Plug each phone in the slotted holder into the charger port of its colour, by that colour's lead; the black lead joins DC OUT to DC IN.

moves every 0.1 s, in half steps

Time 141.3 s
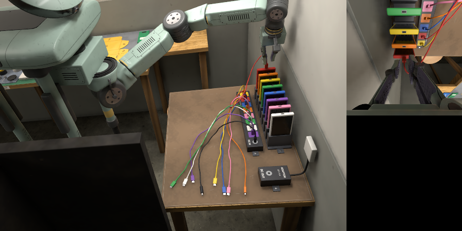C541 R573663510502596529400500505021e487621515

R481444419494502501500
R474474405492504502500
R471494400492504502500
R468502394491504500500
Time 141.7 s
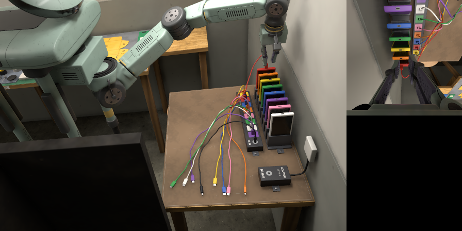C541 R568656490502597524400500508021e487616511

R470502394489504501500
R469502392489504501500
R467504393490504503500
R468504394490504503500
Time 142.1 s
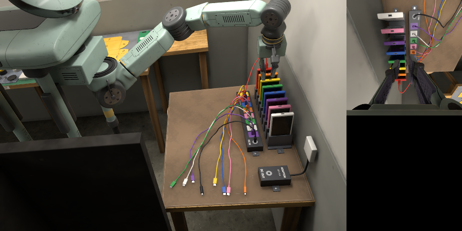C541 R562656468502598517401500510021e488616507

R468502394489504501500
R468506394489504501500e510496467
R467514397492504502500
R467526402492504502500
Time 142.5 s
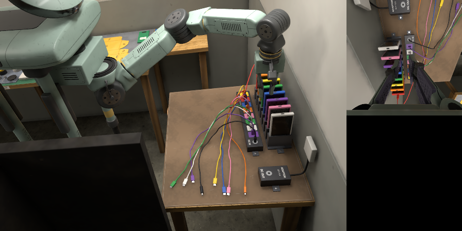C541 R555658446501599511401500513021e490615500

R465538405491504500500
R463550411491504500500
R462560421492504502500
R462572430494504501500
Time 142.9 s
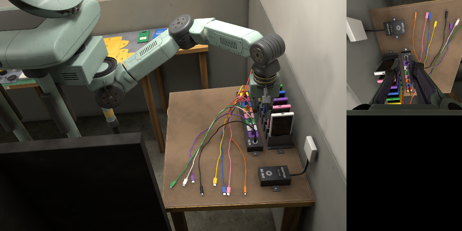C541 R547668427501600506401500516021e494620495

R464582438494502501500
R465588444
R466590450496502500500
R465592453496502500500
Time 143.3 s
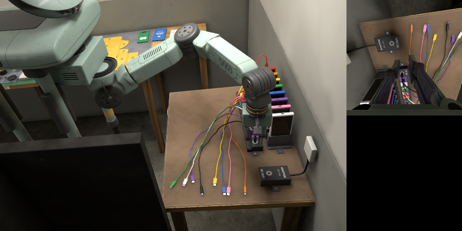C541 R540686414500600503402500518021e497627493

R466590454
R468582458496502502500
R475566466
R481550474497500499500
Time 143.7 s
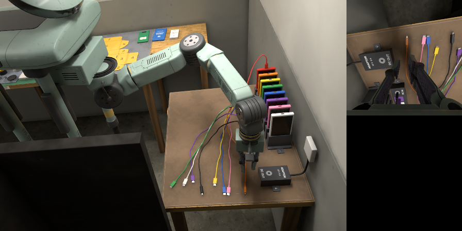C541 R533703406499600501402499519021e500635489

R488534482497500499500
R493518490
hold
hold
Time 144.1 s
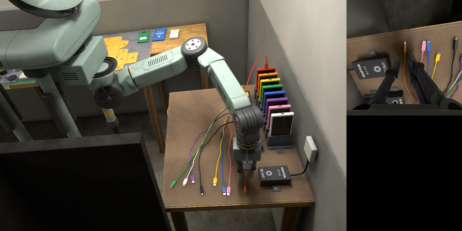C541 R531708403500600500402500519021e501637488

hold
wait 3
R495516487
R490534473502498499500
R490546473
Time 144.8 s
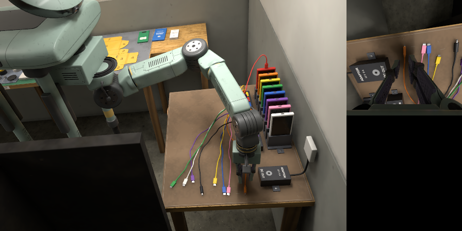C541 R530711401500600500402500518021e502639486

R496544484
R499536494
R500526500
R500516500
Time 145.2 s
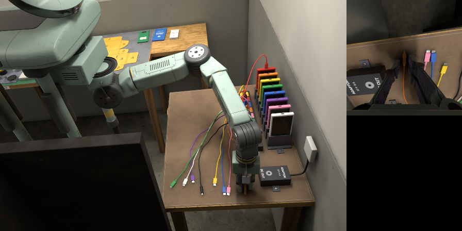C541 R530719399500600501402500518021e503643483

R500508500
R500504500
hold
R500500500500500500479
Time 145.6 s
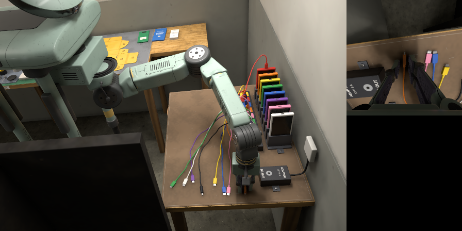C541 R530720399500600500402500518021e503643483

hold
hold
hold
hold
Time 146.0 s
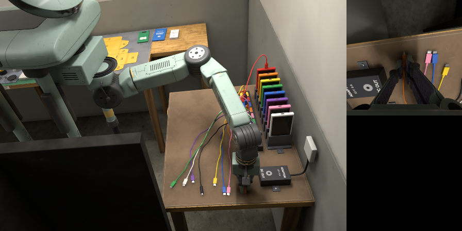C541 R530720399500600500402500518007e503643483

hold
hold
hold
hold
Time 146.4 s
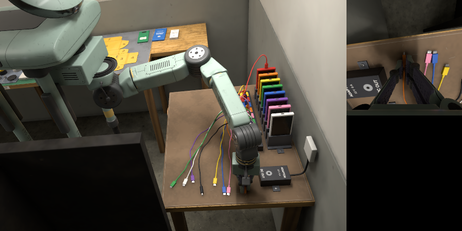C541 R530720399500600500402500518006e503643483

hold
R500476504506500499500
R501452511517498498500
R508436519528496496500
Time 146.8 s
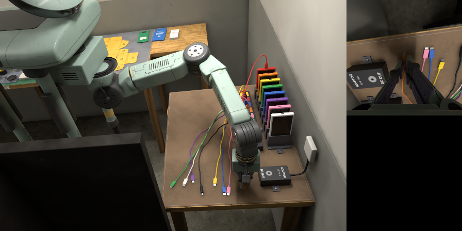C541 R530713400501600508402500517006e502640481

R517442527532494496500
R525456534535494497500
R532470542537494496500
R536482546538494495500
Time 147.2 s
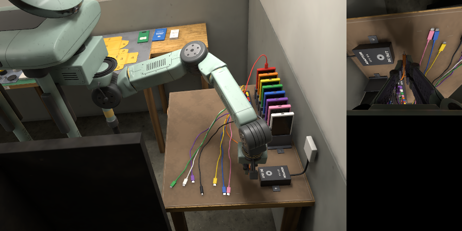C541 R536705408503594533401498513006e501633472

R538494550538494495500
R541500551537494493500
R543502550536494494500
R539508538536496494500
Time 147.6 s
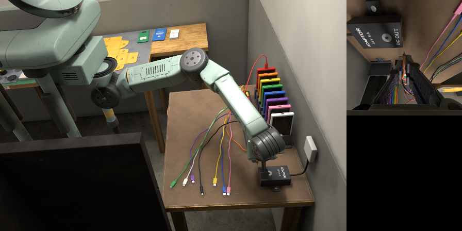C541 R544705418504582557400499508006e500634462

R533518528537496496500
R520526507528496496500
R510526493519498497500
R501516486
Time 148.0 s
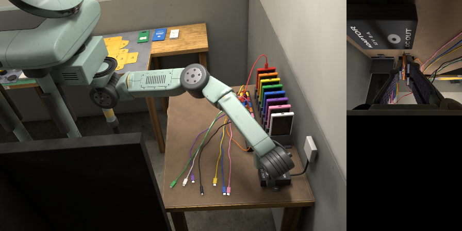C541 R548709419504571571400500505006e499642450

R499506485500500500500
R500498487484500500500
R499494489469500501500
R500490491458500502500
